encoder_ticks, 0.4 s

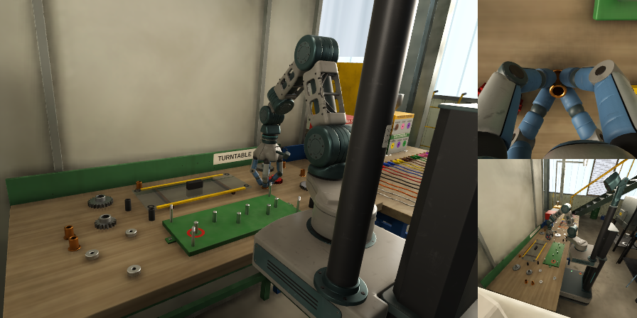R joints 37 -27 18 125 0 37 -54, 506 -150 28, 0 0 -100, 71 71 0, 14, tips 0 -15 157, 17 0 157, 0 17 157, -16 0 157. Torso joints 585. Base. Camera -292 566 443, 77 -56 -30, -57 -82 6
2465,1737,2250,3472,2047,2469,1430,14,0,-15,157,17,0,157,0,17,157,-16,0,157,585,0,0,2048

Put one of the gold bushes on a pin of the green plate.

2457,1733,2138,3466,2048,2586,1441,0,0,-3,151,0,0,148,0,0,148,0,0,148,585,0,0,2048
